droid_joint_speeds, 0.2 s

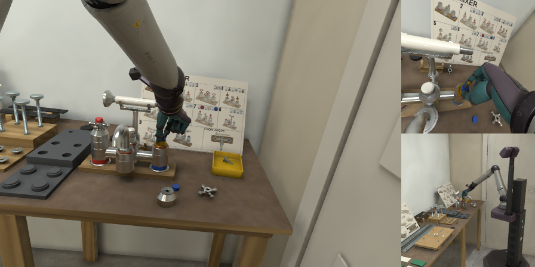R joints 22 31 18 96 23 16 -16, 644 -13 126, 7 30 -95, 99 -15 3, 6, tips 15 30 124, 16 60 125, 7 44 67, -10 40 59, -21 39 54. Torso joints 605. Base. Camera 35 -284 407, 90 23 -36, 29 -95 12

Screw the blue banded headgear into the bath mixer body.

[-1.23, -0.11, -1.25, 0.17, -0.68, -0.23, 1.77, 1.00, 0.005, 0.023, -0.006, 0.005, -0.019, -0.010, 0.000, 0.000, -0.009, 0.004, 0.005, -0.007, 0.000, 0.003, -0.006, -0.003, 0.000, 0.000, 0.00]
